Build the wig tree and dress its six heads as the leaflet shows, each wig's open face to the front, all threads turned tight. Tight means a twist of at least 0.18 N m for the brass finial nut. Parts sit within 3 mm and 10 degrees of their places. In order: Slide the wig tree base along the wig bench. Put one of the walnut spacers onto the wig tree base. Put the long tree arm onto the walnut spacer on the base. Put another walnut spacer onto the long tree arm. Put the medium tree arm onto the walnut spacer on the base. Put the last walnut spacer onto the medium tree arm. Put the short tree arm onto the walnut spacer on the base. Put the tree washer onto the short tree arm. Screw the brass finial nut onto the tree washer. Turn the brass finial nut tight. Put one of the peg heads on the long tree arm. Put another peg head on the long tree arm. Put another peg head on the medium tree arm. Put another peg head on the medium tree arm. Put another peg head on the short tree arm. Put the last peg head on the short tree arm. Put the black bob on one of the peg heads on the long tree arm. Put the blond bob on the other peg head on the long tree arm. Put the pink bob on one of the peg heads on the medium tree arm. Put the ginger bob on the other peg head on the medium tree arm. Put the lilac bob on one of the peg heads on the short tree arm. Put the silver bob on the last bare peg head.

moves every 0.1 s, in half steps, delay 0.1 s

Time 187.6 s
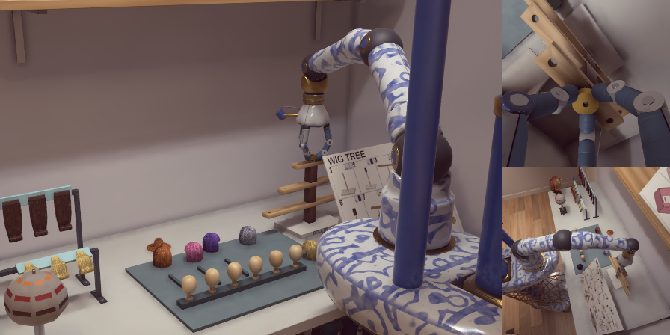C518 R543631696500600501553499585020t500483645i515506644m484511645e574548623

R503504499500514500500
R503504499500528500500i468498481m523474479
R503504499498532499500
R503504499497530501500
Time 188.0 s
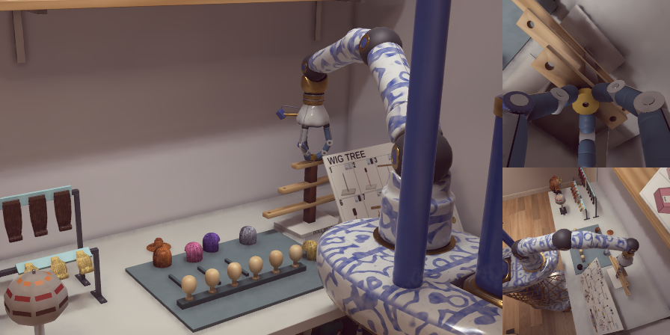C518 R543631696500600502563499578020t500483645i516506644m484511645e573547622

R503504499499520502500
R503504499500508500500
Ri468499482m523473479
hold
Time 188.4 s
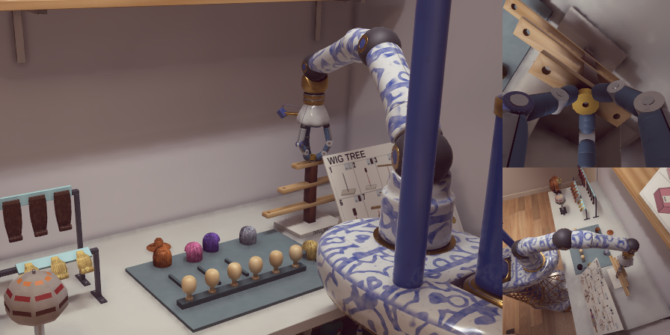C518 R543631696499600501571499570020t500483645i515506644m484511645e572547622

R503504499500504500500
R503504499500512500500
R503504499500520500500
R503504499500524500500t501521488i468500482m523472478
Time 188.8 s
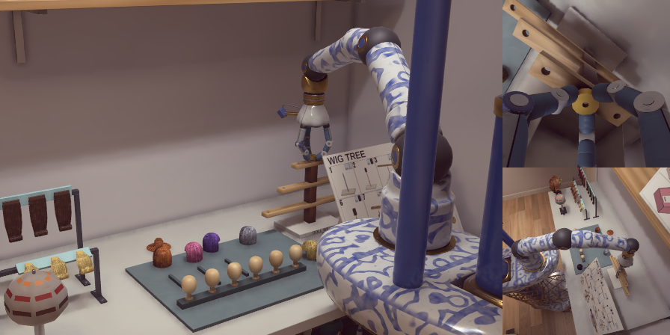C518 R543631696500600502573499568020t500483645i515506644m484510645e572547622

R501504498498522499500
R501504498498514499500
R501504498500506500500
Ri470498483m526476478
